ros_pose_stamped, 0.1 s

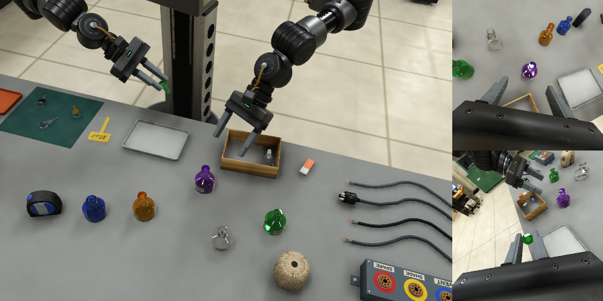R 471 248 986, -17 83 -54, 96 1 -29, 21. L 529 488 932, 59 -20 -78, -31 -95 1, 78. Camera 1121 701 1613, -62 -23 -75, -43 90 8
right_pose: {position: {x: 0.4713, y: 0.2480, z: 0.9862}, orientation: {x: -0.665, y: -0.572, z: -0.233, w: 0.421}}
right_gripper: {position: 0.0206}
left_pose: {position: {x: 0.5289, y: 0.4878, z: 0.9316}, orientation: {x: 0.932, y: -0.148, z: 0.325, w: 0.057}}
left_gripper: {position: 0.0778}

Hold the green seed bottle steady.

right_pose: {position: {x: 0.4709, y: 0.2493, z: 0.9937}, orientation: {x: -0.677, y: -0.609, z: -0.233, w: 0.342}}
right_gripper: {position: 0.0000}
left_pose: {position: {x: 0.5564, y: 0.5390, z: 0.9191}, orientation: {x: 0.940, y: -0.078, z: 0.331, w: 0.028}}
